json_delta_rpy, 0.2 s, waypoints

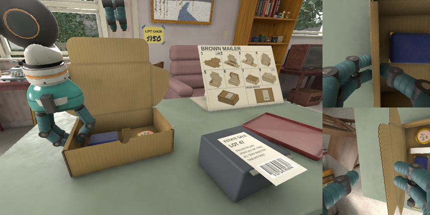R 598 -23 318, 43 -10 -90, -90 1 -43, 49, tips 0 -34 146, 12 32 147, -12 33 147. L 511 106 54, 18 1 -98, 0 -100 -1, 5, tips 0 11 144, 12 -12 146, -12 -10 146. Base. Camera 193 -24 250, 89 -24 -39, -26 -97 0

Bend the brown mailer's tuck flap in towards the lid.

{"right": {"position": {"x": 0.0, "y": 0.0, "z": -30.0}, "rotation": {"roll": 0.3, "pitch": 0.2, "yaw": 0.0}, "grip": 0.31, "thumb": {"thumb_x": 0.0, "thumb_y": 5.4, "thumb_z": 0.0}, "index": {"index_x": 0.0, "index_y": -5.1, "index_z": 0.0}, "middle": {"middle_x": 0.0, "middle_y": -5.1, "middle_z": 0.0}}, "left": {"position": {"x": 0.8, "y": 0.4, "z": -0.4}, "rotation": {"roll": 0.0, "pitch": 0.0, "yaw": -0.1}, "grip": 0.00, "thumb": {"thumb_x": 0.0, "thumb_y": -8.5, "thumb_z": -3.8}, "index": {"index_x": 0.0, "index_y": 8.9, "index_z": -3.2}, "middle": {"middle_x": 0.0, "middle_y": 7.1, "middle_z": -2.6}}, "base": {"forward": -0.5, "left": 0.1, "turn_left": 0.0}}
